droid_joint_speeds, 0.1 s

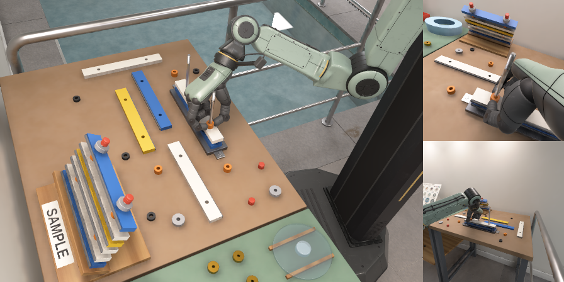R joints 20 0 109 36 -86 -22, 525 4 43, -9 37 -93, 97 25 0, 7, tips 23 37 128, 24 72 131, 8 54 78, -13 51 69. Torso joints 684. Base. Camera 733 692 812, -20 -63 -75, -98 20 9

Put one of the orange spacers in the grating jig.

[-0.01, 0.05, 0.07, -0.01, -0.09, 0.07, 0.93, 0.000, 0.000, 0.000, -0.001, 0.011, 0.002, 0.000, 0.000, 0.000, 0.000, 0.000, 0.000, 0.000, 0.000, 0.000, 0.00]
